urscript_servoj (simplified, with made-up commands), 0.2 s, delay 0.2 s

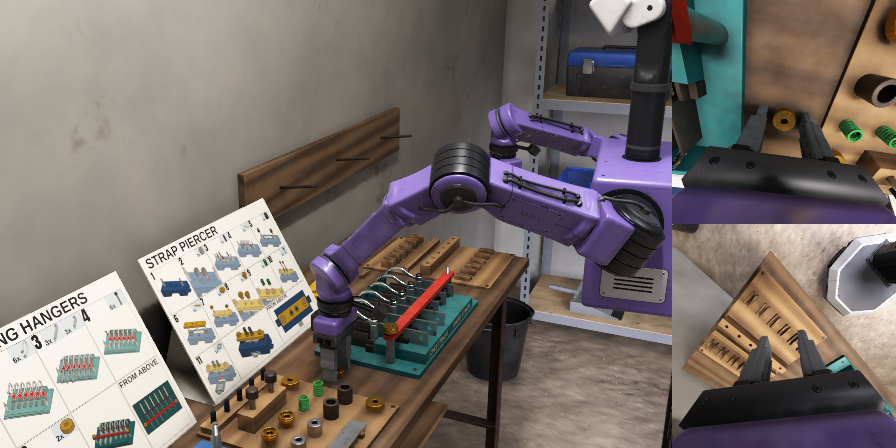R joints 159 100 36 131 -41 -135 36, 365 -378 175, 5 -4 -100, -76 65 -6, 38. L joints 119 22 20 83 -27 -53 30, 565 267 8, 0 0 -100, 12 99 0, 46. Torso joints 718. Base. Camera 90 1511 759, 34 -89 -32, -94 -35 -2
right: servoj([2.7744, 1.7517, 0.6214, 2.2811, -0.7204, -2.3545, 0.6301])
right: rq_move(152)
left: servoj([2.0800, 0.3893, 0.3545, 1.4522, -0.4783, -0.9326, 0.5219])
left: rq_move(131)
set_torso([0.718])
set_base([0.000, 0.000, 0.0000])

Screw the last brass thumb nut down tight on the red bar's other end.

left: servoj([2.0823, 0.3900, 0.3536, 1.4548, -0.4784, -0.9324, 0.5223])
left: rq_move(204)
set_base([0.000, 0.000, 0.0001])
